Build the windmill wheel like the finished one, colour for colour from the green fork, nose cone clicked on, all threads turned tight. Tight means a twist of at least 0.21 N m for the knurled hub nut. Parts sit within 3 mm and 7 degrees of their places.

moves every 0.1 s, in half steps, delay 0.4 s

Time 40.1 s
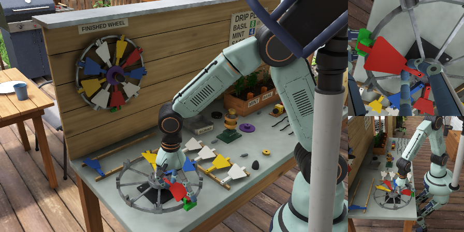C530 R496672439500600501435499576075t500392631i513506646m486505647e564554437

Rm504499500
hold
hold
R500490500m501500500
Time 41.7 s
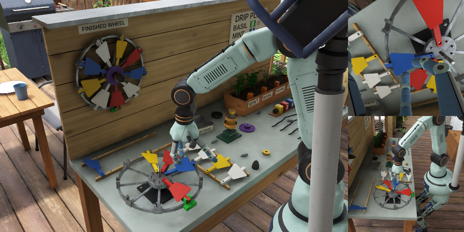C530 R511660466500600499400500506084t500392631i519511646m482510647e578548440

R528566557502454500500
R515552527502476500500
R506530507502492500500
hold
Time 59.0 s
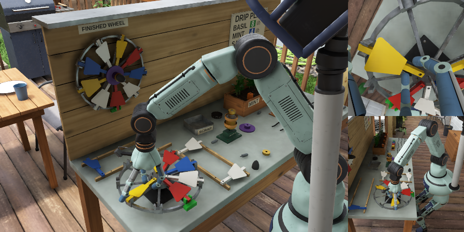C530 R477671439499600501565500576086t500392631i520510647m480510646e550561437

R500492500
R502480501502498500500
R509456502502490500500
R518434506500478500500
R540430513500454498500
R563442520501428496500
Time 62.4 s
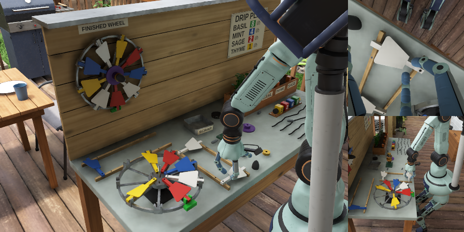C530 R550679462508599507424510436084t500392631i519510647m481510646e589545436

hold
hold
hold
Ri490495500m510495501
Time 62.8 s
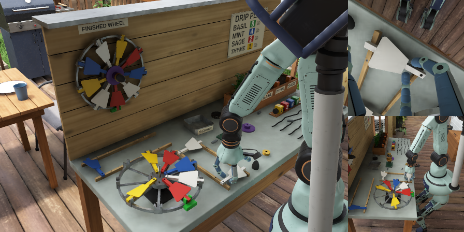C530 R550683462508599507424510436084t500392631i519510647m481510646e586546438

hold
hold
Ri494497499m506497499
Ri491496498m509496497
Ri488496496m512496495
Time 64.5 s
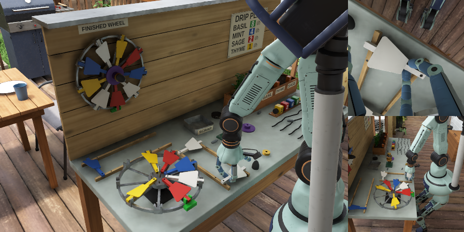C530 R550681462508599507424510436073t500392631i512507648m490507647e587545437

R424428469502578508500
R413454464499590506500
R406478459499598506500
R404492460499600506500
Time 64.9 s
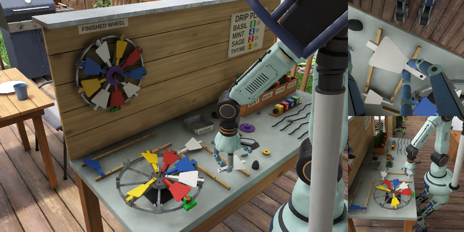C530 R543664459507600506410509457073t500392631i512507648m490507647e598543432

R406500459499598506500
R404502460499598506500
R403502458499600506500
R403502458497600505500
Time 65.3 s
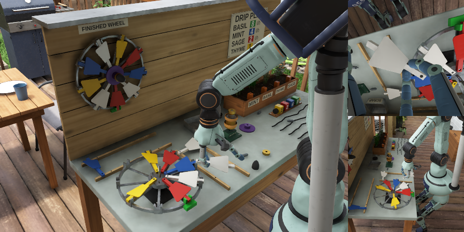C530 R524658451505600503403504526073t500392631i512507648m490507647e590545435

R407504459497598505500
R415504465497590503500
R434510473497570503500
R454518480497548503500
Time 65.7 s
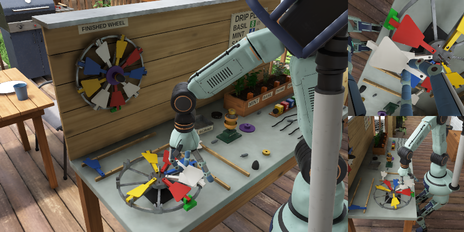C530 R503657442503600499446502584073t500392631i512507648m490507647e575549436

R477520489499524502500
R491516496500508500500
R498510500500502500500
hold
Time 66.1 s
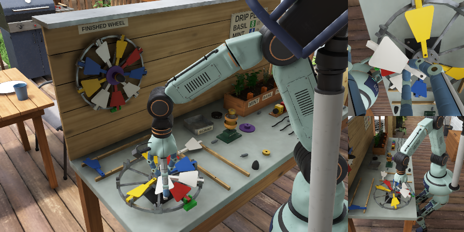C530 R488660436500600496496504600073t500392631i512507648m490507647e563553436

hold
R502500500
hold
R500502498500498502500
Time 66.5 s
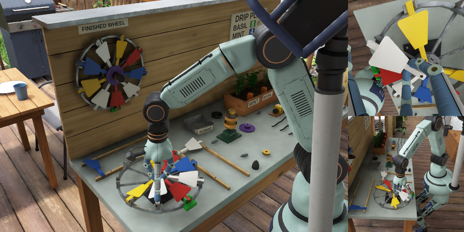C530 R487662435500600496500504600073t500392631i512507648m490507647e562554436

R500504498
R500508498501498504500
R501514498501498504500
R501518498503498503500
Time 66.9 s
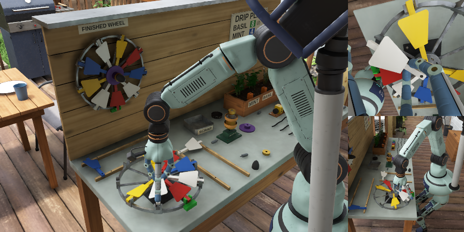C530 R487662435499600496500504600073t500392631i512507648m490507647e562554436

R500522498
R500524498502500500500
R500524500502500500500
R500520500
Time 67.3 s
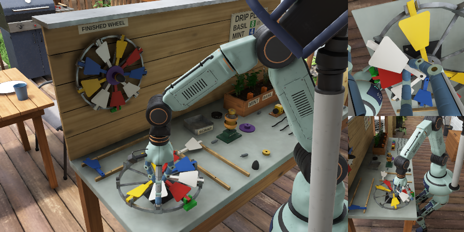C530 R487665435497600498498502600073t500392631i512507648m490507647e562554436

R500516500502500500500
R500510500
R500504500502500501500
R500502500
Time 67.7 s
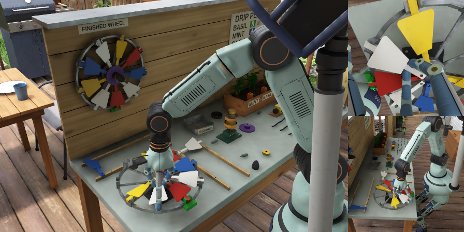C530 R487670435497600499498501600073t500392631i512507648m490507647e559556435

hold
hold
Ri506504500m493504500
Ri510506500m488507500
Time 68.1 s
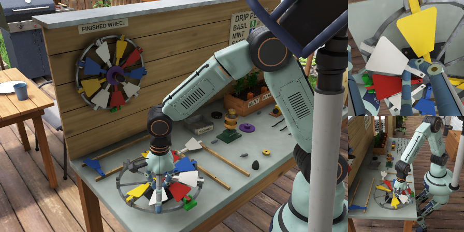C530 R487671435497600500498500600073t500392631i512507648m490507647e558556435

Ri513507499m489506498
Ri508504500m491505500
Ri500499500m497501501
Ri494496501m500499503
Ri490495501m505496503
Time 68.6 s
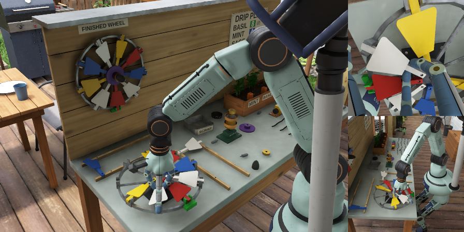C530 R487671435497600500498499600083t500392631i518511648m483511646e558556435

Ri495498500m508494502
Ri499500500m508495501
Ri502501499m501499499
Ri502501499m496502499
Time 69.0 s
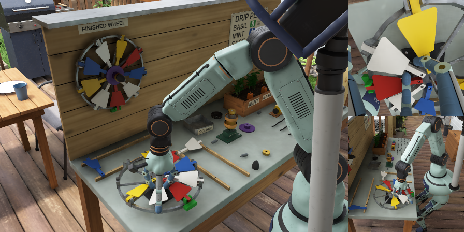C530 R487671435497600501498499600085t500392631i519511648m481512647e558556435

Ri502501499m495503499
R500498500
R500492500m498502499
R500482500
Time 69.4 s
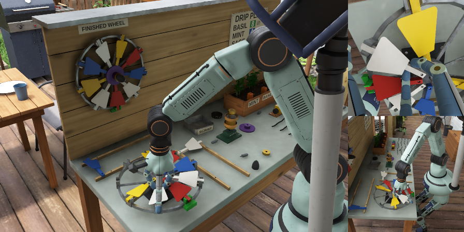C530 R487671435497600500498499600078t500392631i516510647m487507648e558556435

R500458502500498500500
R501438506500494500500m499500500
R510432522500478498500
R517440545500460498500
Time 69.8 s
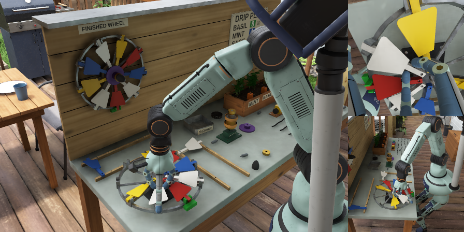C530 R487670435497600500498499600083t500392631i518511647m483510647e559556435

R524462574501436498500
R532484597502416500500
R536496604502406500500
R537498608503402497500
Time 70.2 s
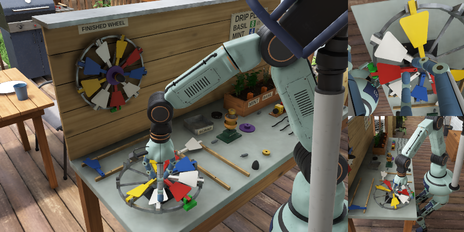C530 R488657438497600500487500599084t500392631i518511647m482510646e567552436

R537502610503398497500
R538504612502398500500
R538516612502400500500
R537532610503400497500
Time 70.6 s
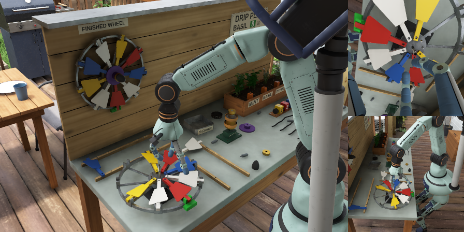C530 R496654459497600499431499572084t500392631i518511647m482510646e572550441

R535556609503402497500
R534576605502406500500
R530580589502420500500
R525572566502440500500
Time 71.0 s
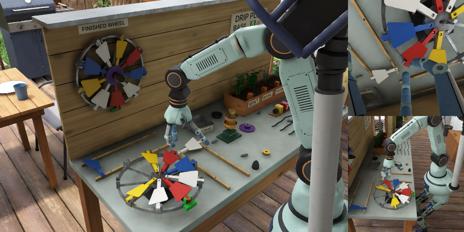C530 R504656483498600499400498505084t500392631i518511647m482510646e571552447

R513550536502464500500
R506528515502484500500
R501510504
hold
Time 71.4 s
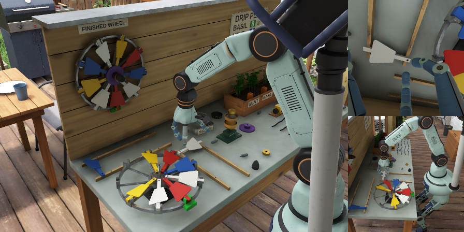C530 R511671504499600499417499445084t500392631i518511647m482510646e565559459

hold
R498502500
R498506500
R498514500
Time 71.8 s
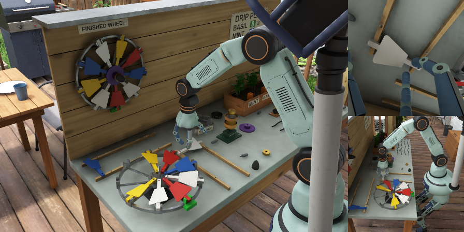C530 R513676507500600500424500435084t500392631i518511647m482510646e564561460

R500522500
R500526500
R500524500
R500516500
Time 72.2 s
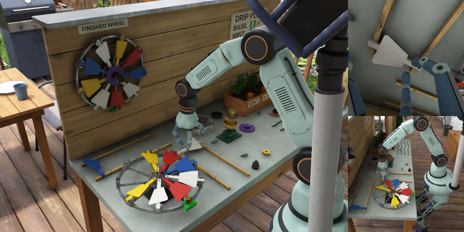C530 R512678507500600500424500435084t500392631i518511647m482510646e563561461

R500508500
R500504500
hold
hold
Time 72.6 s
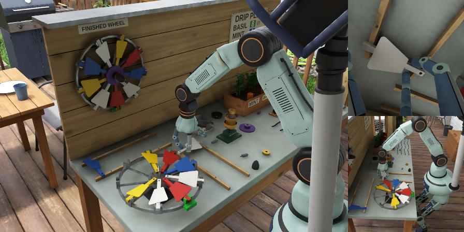C530 R512682507500600500424500435084t500392631i518511647m482510646e561563463

hold
Ri490494500m509495500
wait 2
Ri494497499m506497500
Ri492497497m510496498
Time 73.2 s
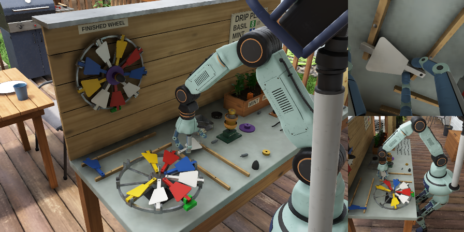C530 R512683507500600500424500435083t500392631i518510647m482510646e561563463

Ri489496495m513496496
Ri486497493m516496494
Ri483498491m517497492
Ri480499489m518498490
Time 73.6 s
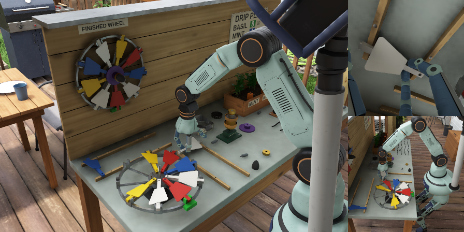C530 R512683507500600500424500435074t500392631i512505648m488506648e561563463

hold
hold
hold
R500492500
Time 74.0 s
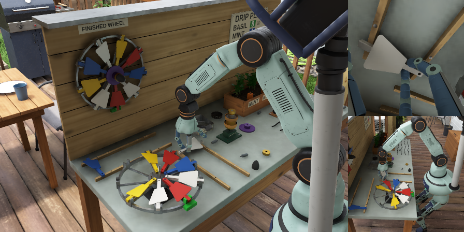C530 R512683507500600500424500435072t500392631i512504648m490504648e561563463

R500482498
R497458495500494500500
R488436486500484500500
R473418467500462500500
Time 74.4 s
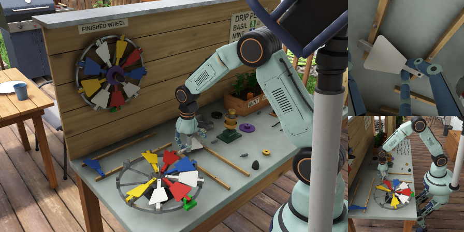C530 R512683507500600500424500435072t500392631i512504647m489504648e561563463

R456416447500440500500
R441432428500418500500
R432458418500406500500
R431480414500402500500
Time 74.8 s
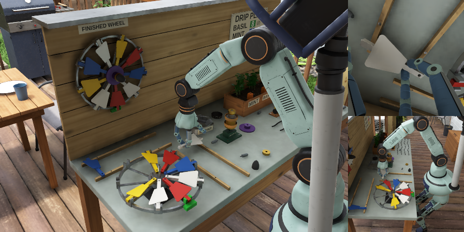C530 R511672505500600500430500429072t500392631i512505647m489504648e565558457

R432494416500402500500
R431500414498402500500
R429500414498402500500
R432500418498406500500
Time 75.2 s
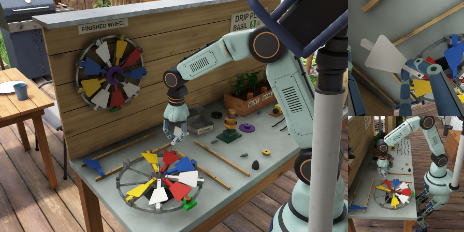C530 R498660489500600501485501401072t500392631i512505647m489504648e564556450

R440502424498414500500
R452508440498430500500
R468516461500454502500
R483518480500476502500
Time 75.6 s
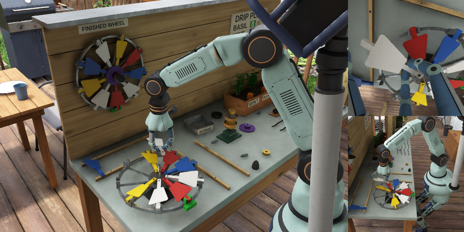C530 R483659471500600500555500417072t500392631i512505647m489504648e556560445

R494516493
R500510500
hold
hold
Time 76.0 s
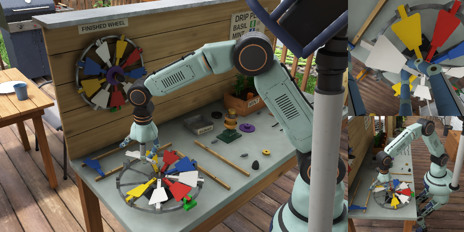C530 R473662459500600501586500450072t500392631i511505647m489504648e550563443

hold
R500500500498498500500
R502504501498496500500
R502510501498496500500
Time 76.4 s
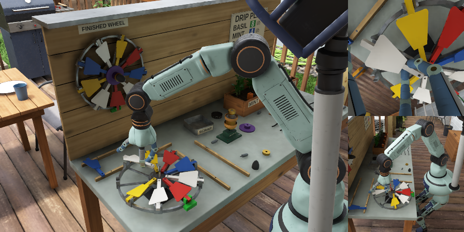C530 R473663459500600500587500451072t500392631i511505647m489504648e550563443

R502518500
R500522500
R500524500
R500524500
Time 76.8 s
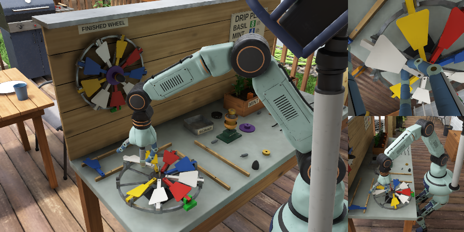C530 R473665459499600499588500453072t500392631i511505647m489504648e550563443

R500520500
R500512500
R500506500
hold
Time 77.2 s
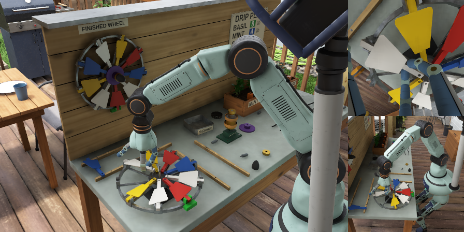C530 R473670459500600499588500453072t500392631i511505647m489504648e548565444

hold
Ri507504500m492504500
Ri512507500m488507500
Ri511506498m489506499
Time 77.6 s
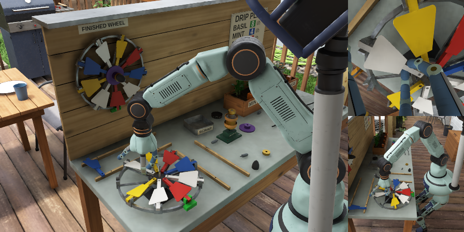C530 R473671459500600499588500453072t500392631i511505647m489504648e547565444

Ri508505500m492505500
Ri502502501m500501500
Ri499501503m503499501
Ri494499503m504498500
Ri492498502
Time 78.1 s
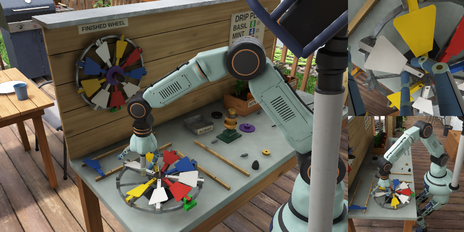C530 R473671459500600499588500453086t500392631i520510645m479510647e547565444

Ri492498501m502499500
Ri499499499m501500500
Ri503501499m500501500
Ri508503498
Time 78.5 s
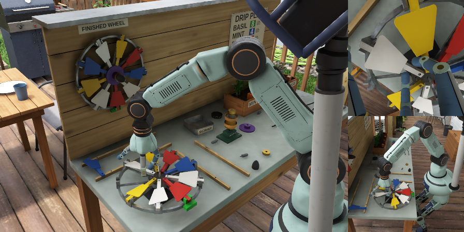C530 R473671459500600499588500453084t500392631i518510648m481509647e547565444

Ri504502499
R500494500
R500484500
R496462501
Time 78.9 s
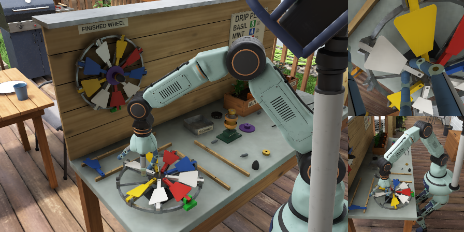C530 R473671459500600499588500453081t500392631i515509648m482509647e547565444

R485444506500502502500
R460444512503508503500
R433456519505516503500m500501499
R406484527507522504500
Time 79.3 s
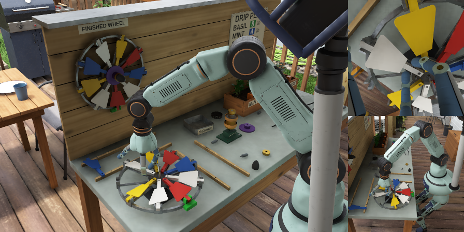C530 R473669459500600499588500453084t500392631i518510647m482510647e549564444

R387512534508526508500
R379542536509528510500
R381564534509528510500
R392572531509526510500
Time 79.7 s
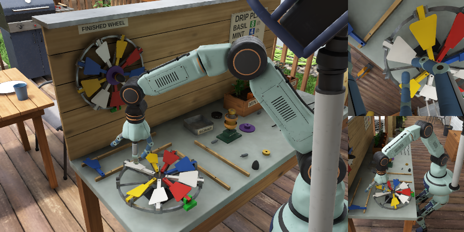C530 R462658462497600501584503445084t500392631i518510647m482510647e543570444

R411566524506520509500
R442546516504512507500
R471526507503506505500
R488510503
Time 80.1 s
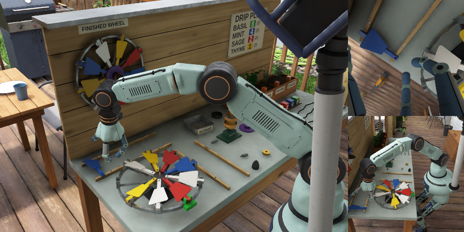C530 R437667470493599508570511430084t500392631i518510647m482511646e524595446

hold
hold
hold
R500502502
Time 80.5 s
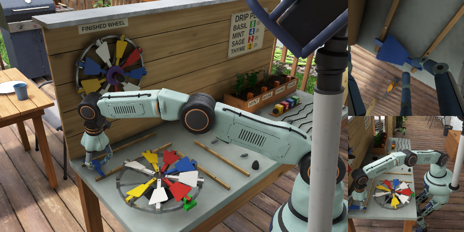C530 R427676473490599512564516425084t500392631i518510647m482511646e518611446

R502506501
R504514501
R504520501
R502524501
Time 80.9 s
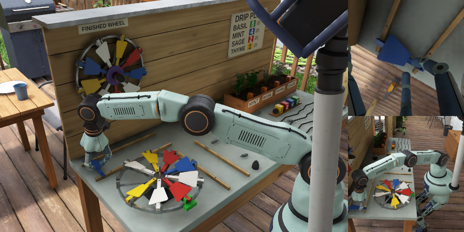C530 R427676473490599512564516425084t500392631i518510647m482511646e518610446

R500524500
R500518500
R500510500
hold
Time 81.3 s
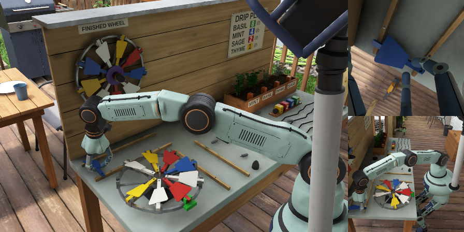C530 R427679473490599512564516425084t500392631i518510647m482511646e518609447

hold
hold
Ri490495500m510494500
hold
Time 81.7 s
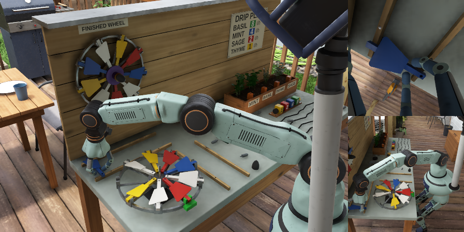C530 R427682473490599512564516425084t500392631i518510647m482511646e518610447

Rm508495500
Ri494496499m506497499
Ri491496497m509496498
Ri488495496m512496497
Ri485496494m515496495
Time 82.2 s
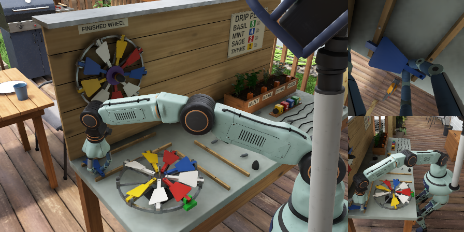C530 R427682473490599512564516425074t500392631i512507648m488506648e518610447

Ri482497492m517498492
Ri480499489m517500490
hold
hold
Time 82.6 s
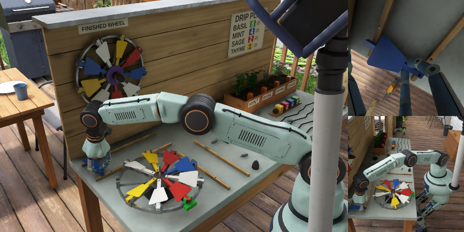C530 R427682473489599512564516425072t500392631i512503649m489503649e518610447

hold
R500492500
R500482500500502500500
R502458500498508500500
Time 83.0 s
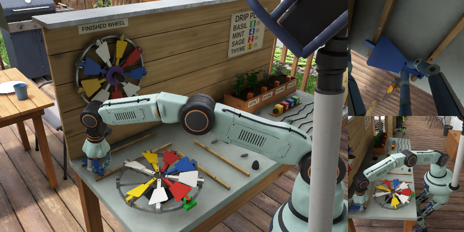C530 R427682473490599512564516425072t500392631i510504647m488504647e518610447

R505432497499518502500
R513408493495540505500
R520396489491564506500
R526394487490584509500
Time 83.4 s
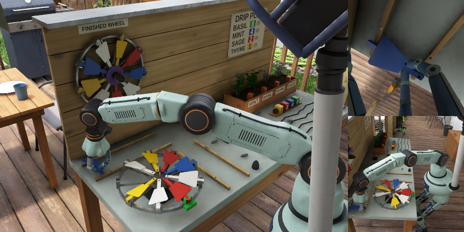C530 R427678473490599512562516423072t500392631i510504647m488504647e518609447

R527402485488594509500
R529422483486598510500
R531448484486600510500
R531472484487600507500
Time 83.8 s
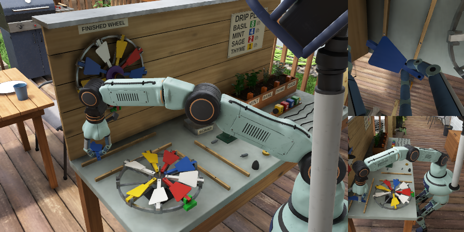C530 R431657471489599511522513403072t500392631i510504647m488504647e523597446

R529490485487598507500
R529498485487600507500
R531500484487600507500
R531500482487600505500
